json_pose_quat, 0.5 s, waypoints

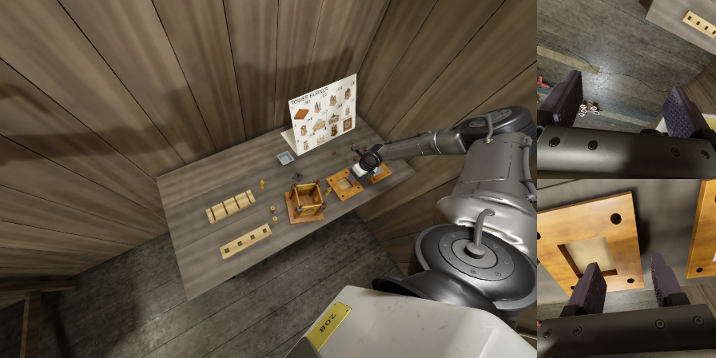R 246 -632 877, 0 0 -100, -22 -97 0, 54. L 352 380 1467, 0 0 -100, 0 -100 0, 94. Base. Head -40 63. Camera 208 -41 1645, 35 -29 -89, -65 -76 0
{"right": {"position": [0.246, -0.632, 0.877], "rotation": [0.001, -0.994, 0.113, -0.001], "gripper": 0.054}, "left": {"position": [0.352, 0.380, 1.467], "rotation": [0.000, -1.000, 0.000, 0.000], "gripper": 0.094}, "base": [0.000, 0.000, 0.000], "head": [-0.701, 1.098]}

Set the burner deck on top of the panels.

{"right": {"position": [0.247, -0.631, 0.833], "rotation": [0.000, -0.994, 0.113, -0.002]}, "left": {"position": [0.352, 0.380, 1.466]}, "head": [-0.700, 1.098]}
